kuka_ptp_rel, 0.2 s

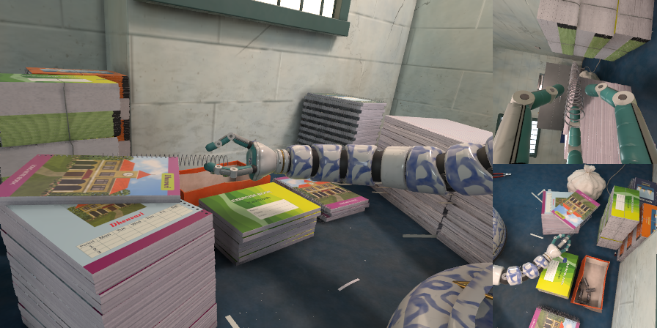R joints -16 4 9 16 117 -19 96, 721 108 242, 43 90 1, -32 16 -93, 38, tips 0 -28 147, 23 14 147, -23 14 146. Torso joints 47. Camera 140 490 480, 73 -61 -33, -61 -78 9

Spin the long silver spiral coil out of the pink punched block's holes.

PTP_REL {A1 -1.91, A2 -0.06, A3 0.99, A4 -0.13, A5 2.44, A6 0.26, A7 21.32}
GRIP(38.4)
